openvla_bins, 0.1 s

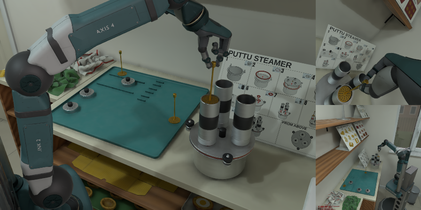R 148 -111 878, 6 82 57, 94 -24 24, 1, tips 16 35 124, 16 57 125, 7 45 63. Base. Camera 781, -2 -83 -56

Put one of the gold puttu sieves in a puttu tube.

128 135 133 128 128 128 0 128 128 128 128 128 128 128 128 128 128 128 128
